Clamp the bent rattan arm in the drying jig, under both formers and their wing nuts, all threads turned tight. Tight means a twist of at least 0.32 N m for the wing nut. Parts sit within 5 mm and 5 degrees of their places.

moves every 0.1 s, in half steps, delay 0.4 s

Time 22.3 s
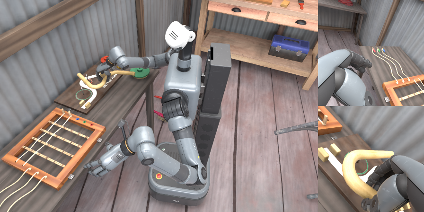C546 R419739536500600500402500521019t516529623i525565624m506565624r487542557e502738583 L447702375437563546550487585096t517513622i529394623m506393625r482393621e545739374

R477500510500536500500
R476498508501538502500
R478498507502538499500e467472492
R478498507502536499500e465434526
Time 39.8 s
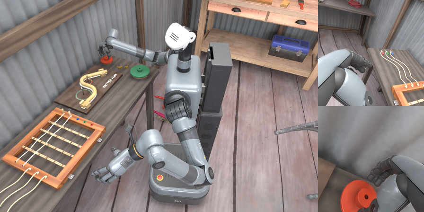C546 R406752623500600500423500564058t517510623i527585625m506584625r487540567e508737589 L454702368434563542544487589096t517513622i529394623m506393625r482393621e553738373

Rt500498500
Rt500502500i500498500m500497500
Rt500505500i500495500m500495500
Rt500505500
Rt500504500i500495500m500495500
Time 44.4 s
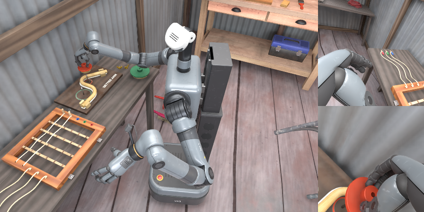C546 R383730563501600500403501526029t517523623i525567624m506571624r486542556e481729574 L454702368434563542544487589096t517513622i529394623m506393625r482393621e553738373

R503506498
R505514496
R505520496e509508506
R504518495e509506506
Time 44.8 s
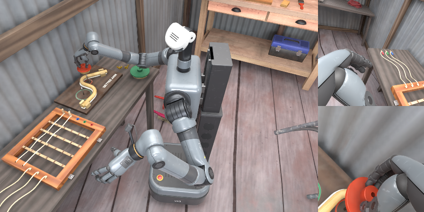C546 R382730561500600500403500524029t517523623i525567624m506571624r486542556e481729573 L454702368434563542544487589096t517513622i529394623m506393625r482393621e553738373

R503516498
R502514499
R500510500
R500508500
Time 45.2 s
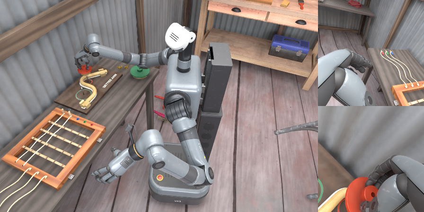C546 R383733560500600500403500524029t517523623i525567624m506571624r486542556e482731573 L454702368434563542544487589096t517513622i529394623m506393625r482393621e553738373

hold
hold
hold
R500512500
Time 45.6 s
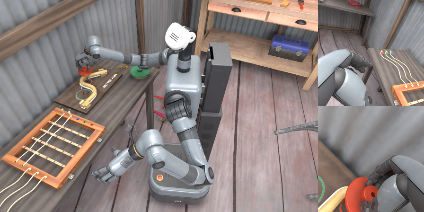C546 R383736560500600500403500524029t517523623i525567624m506571624r486542556e483732574 L454702368434563542544487589096t517513622i529394623m506393625r482393621e553738374

R500526500
R500540500
R500546500
R500546500
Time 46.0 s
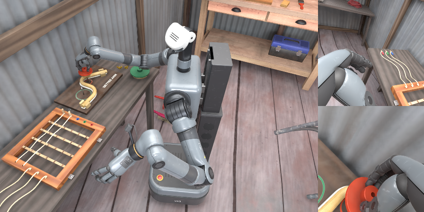C546 R383736560500600500403500524029t517523623i525567624m506571624r486542556e484732574 L454702368434563542544487589096t517513622i529394623m506393625r482393621e553738374

R500542500
R499532498
R500526497
R500510500
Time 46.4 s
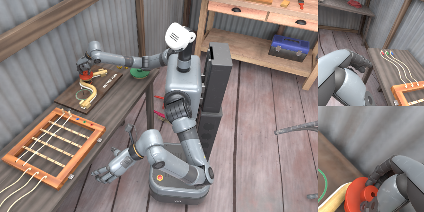C546 R383745560500600500403500524029t517523623i525567624m506570624r486542556e486735573 L454702368434563542544487589096t517513622i529394623m506393625r482393621e553738374

R500502500
hold
hold
Rt502519495i499492498m500490497
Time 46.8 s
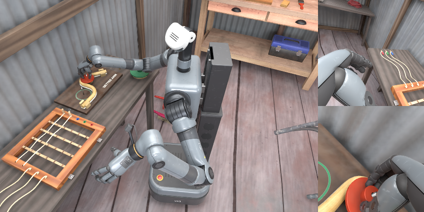C546 R383752560500600500403500524029t517523623i525566624m506570624r486542556e488738573 L454702368434563542544487589096t517513622i529394623m506393625r482393621e553738373

Rt501506499i500497499m500497499
Rt500499500i500501500m500501500
Rt500499500i500501500m500501500
Rt500499500i500502500m500502500
Rt500498500i500503500m500502500
Rt500495500i501508500m500506500r500499502
Rt500490500i501513500m500511500r500499505
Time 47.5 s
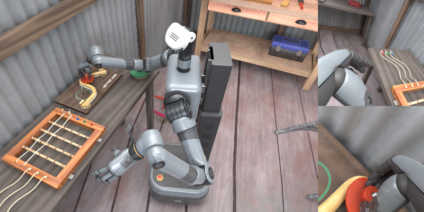C546 R383752560500600500403500524031t517522623i525567624m506571624r486542556e488738573 L454702368434563542544487589096t517513622i529394623m506393625r482393621e553738374

Rt500486500i502517500m500515500r500499505
Rm500510500r500499505
Rr500499505
Rt500498500r500499505
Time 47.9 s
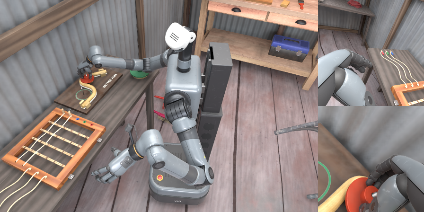C546 R383752560500600500403500524040t517518624i526573624m506576624r487542557e488738573 L454702368434563542544487589096t517513622i529394623m506393625r482393621e553738374

hold
hold
hold
hold
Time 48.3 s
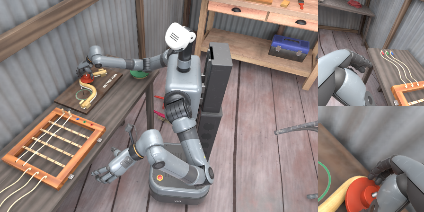C546 R383752560500600500403500524065t517506624i527587624m506587625r487540564e488738573 L454702368434563542544487589096t517513622i529394623m506393625r482393621e553738374

R500498500
R500488500
R501472502
R503448500
R510430503501498502500
R534438512503488510500
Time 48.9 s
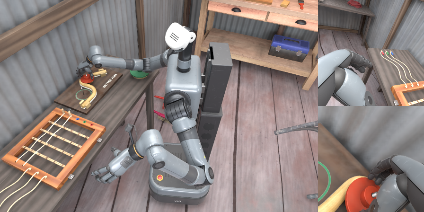C546 R383752560500600500403500524065t517506624i527588624m506587625r487540566e488738573 L454702368434563542544487589096t517513622i529394623m506393625r482393621e553738374

R561456522503478518500
R579478529502474519500
R584490529500472520500
R583496528501470522500
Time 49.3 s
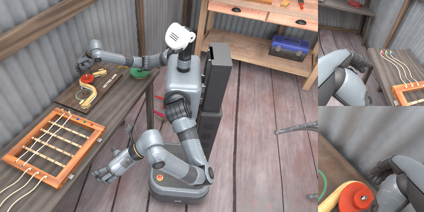C546 R384740560499600500403498523065t517506624i527588624m506587625r487540566e486735574 L454702368434563542544487589096t517513622i529394623m506393625r482393621e553738374

R583496528500470523500
R584496529498470521500
R587496533497470520500
R591498535496468515500
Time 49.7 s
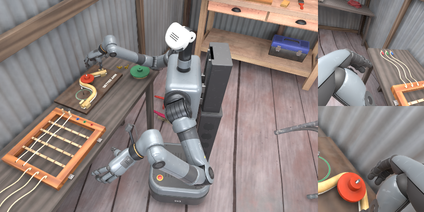C546 R401735566483599500402483503065t517506624i527588624m506588625r487540566e502741582 L454702368434563542544487589096t517513622i529394623m506393625r482393621e553738373

R595500537496466511500
R598502537497466502500
R598502537501464494500
R594504535504464489500
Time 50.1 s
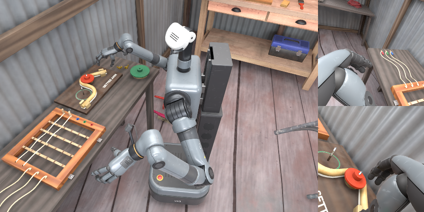C546 R419734572468595495407467482065t517506624i527588624m506588625r487540566e526747586 L454702368434563542544487589096t517513622i529394623m506393625r482393621e553738373

R588506534506466485500
R584506532508468484500
R584506532510468483500
R586506531511468482500
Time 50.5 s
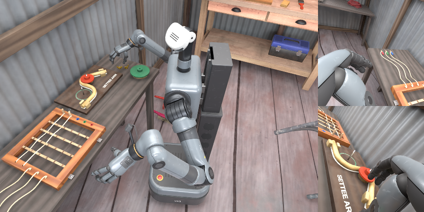C546 R440734579469594486415466459065t517506624i527588624m506588625r487540566e545747585 L454702368434563542544487589096t517513622i529394623m506393625r482393621e553738374

R583510531512470483500e534470515
R569526526510474487500e547468510
R553544521507480490500e543480501
R530544513502488493500
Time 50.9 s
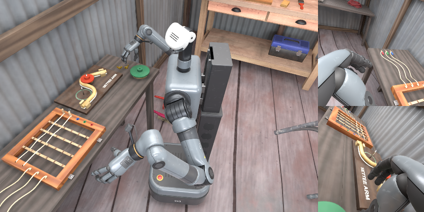C546 R458735585483598488425479438065t517506624i527588624m506588625r487540566e553743588 L454702368434563542544487589096t517513622i529394623m506393625r482393621e553738374

R510534503500496497500
R500518500
R500506500
hold
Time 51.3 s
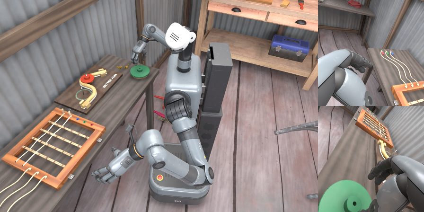C546 R472742590493599492435489424065t517506624i527588624m506588625r487540566e562738589 L454702368434563542544487589096t517513622i529394623m506393625r482393621e553738374

hold
R499506498503500498500t500503500i500496500m500497500
R496514495506500495500t500505500i499494500m500495500
R494526495510500493500t500505500m500495500
R494536495510500490500t500505500i500496500m500496500
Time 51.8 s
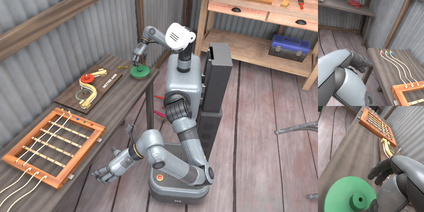C546 R473745590493599492436490424065t517506624i527588624m506588625r487540566e563739587 L454702368434563542544487589096t517513622i529394623m506393625r482393621e553738373

R496538495507500492500t500507500i500496500m500497500
R498534497t500501500i500499500
R500528500t500505500i500497500m500497500
R500522500t500499500i500501500m500501500
